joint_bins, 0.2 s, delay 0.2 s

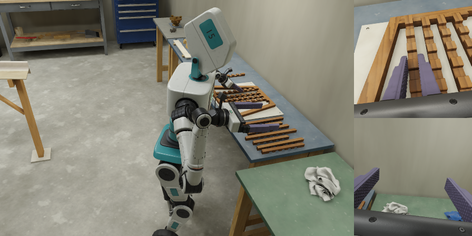R joints 34 56 46 128 -88 89 11, 392 -354 493, 90 43 -7, 43 -90 -1, 128. L joints -41 21 59 120 -130 50 -2, 297 641 34, 71 40 -58, 50 -87 2, 19. Torso joints 385. Base. Camera 257 -1333 1130, -17 79 -58, 97 24 4

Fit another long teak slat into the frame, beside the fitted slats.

128 128 128 128 128 128 128 255 129 126 125 126 125 124 126 1 128 128 128 128
